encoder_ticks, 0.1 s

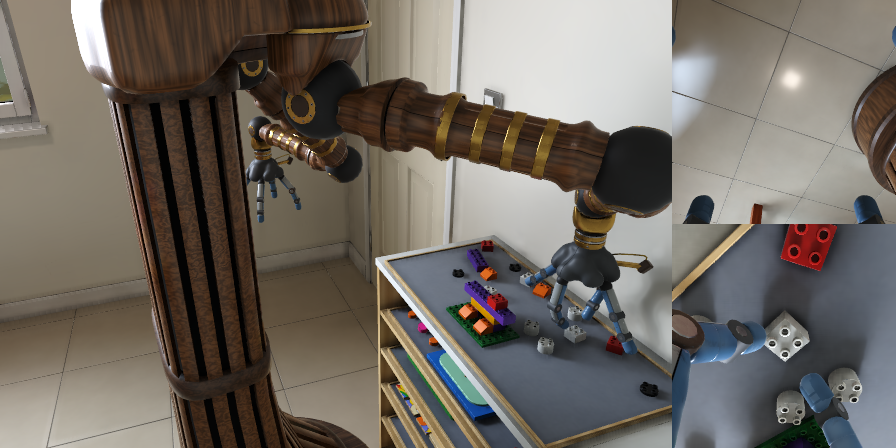R joints 57 84 -117 104 77 -65 -129, 619 -327 62, -1 0 -100, -100 0 1, 45, tips 0 -32 178, 137 0 165, 0 32 179, -144 0 160. L joints 10 44 92 104 -44 -99 38, 251 730 15, 0 0 -100, 86 -50 0, 195, tips 0 110 179, 110 0 179, 0 -110 179, -110 0 179. Torso joints 412. Base. Camera -238 -1031 767, 36 83 -42, 91 -41 -4
2694,3008,715,3230,2927,1303,583,45,0,-32,178,137,0,165,0,32,179,-144,0,160,2167,2543,3096,3234,1544,922,2479,195,0,110,179,110,0,179,0,-110,179,-110,0,179,412,0,0,2048

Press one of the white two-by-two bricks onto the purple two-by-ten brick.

2692,3002,710,3219,2918,1309,579,45,0,-32,178,142,0,161,0,32,179,-146,0,157,2167,2543,3096,3234,1544,922,2478,195,0,110,179,110,0,179,0,-110,179,-110,0,179,412,0,0,2048
